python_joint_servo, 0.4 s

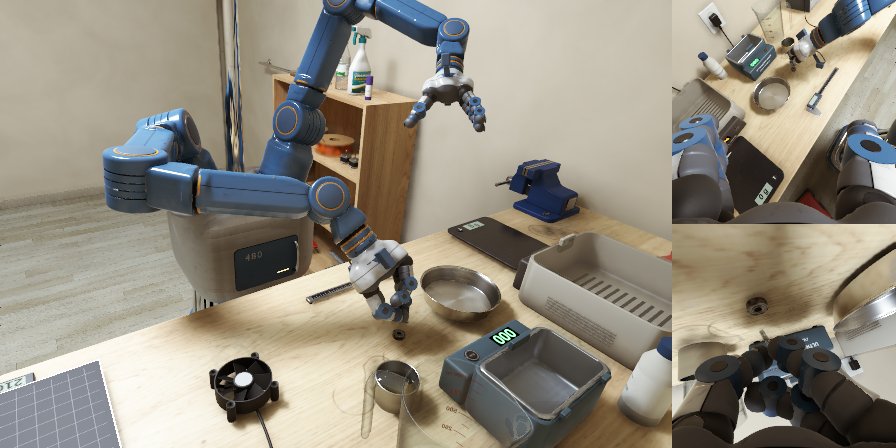R joints 26 75 67 93 56 -49 172, 659 20 67, 69 32 -65, -11 93 35, 0, tips 0 -22 116, 15 -4 112, -16 -19 88. L joints 17 -3 -6 105 32 57 -7, 444 287 303, 53 -52 -67, -78 -62 -14, 115, tips 0 72 116, 15 -71 117, -15 -71 117. Torso joints 151. Camera 1033 -416 495, -72 53 -46, 57 82 6
right.servo_j([0.459, 1.315, 1.173, 1.621, 0.985, -0.855, 2.997])
right.gripper.move(0.000)
right.move_thumb(0.000, -0.022, 0.116)
right.move_index(0.015, -0.004, 0.112)
right.move_middle(-0.016, -0.019, 0.088)
left.servo_j([0.289, -0.059, -0.111, 1.835, 0.550, 0.994, -0.116])
left.gripper.move(0.115)
left.move_thumb(0.000, 0.072, 0.116)
left.move_index(0.015, -0.071, 0.117)
left.move_middle(-0.015, -0.071, 0.117)
torso.move(0.151)

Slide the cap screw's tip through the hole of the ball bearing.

right.servo_j([0.460, 1.325, 1.168, 1.622, 0.970, -0.853, 3.006])
right.move_thumb(0.000, -0.020, 0.115)
right.move_index(0.014, -0.007, 0.109)
right.move_middle(-0.015, -0.019, 0.089)
